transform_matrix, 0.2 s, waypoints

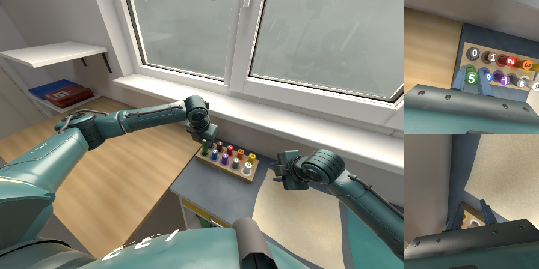R 470 -159 848, 48 15 -87, -82 -28 -50, 38. L 524 117 878, 32 -8 -94, -26 -97 0, 25. Base. Head 15 42. Camera 110 22 1301, 72 19 -67, 26 -97 0
right matrix: 0.318 -0.819 0.477 0.470 -0.948 -0.279 0.154 -0.159 0.007 -0.501 -0.865 0.848; gripper: 0.038
left matrix: 0.911 -0.260 0.319 0.524 -0.246 -0.966 -0.084 0.117 0.330 -0.002 -0.944 0.878; gripper: 0.025
base: 0.000 0.000 0.000
head: 0.262 0.732

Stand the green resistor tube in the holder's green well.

right matrix: 0.318 -0.819 0.478 0.470 -0.948 -0.279 0.154 -0.159 0.007 -0.502 -0.865 0.848
left matrix: 0.911 -0.260 0.320 0.524 -0.246 -0.966 -0.085 0.117 0.331 -0.001 -0.943 0.866; gripper: 0.020
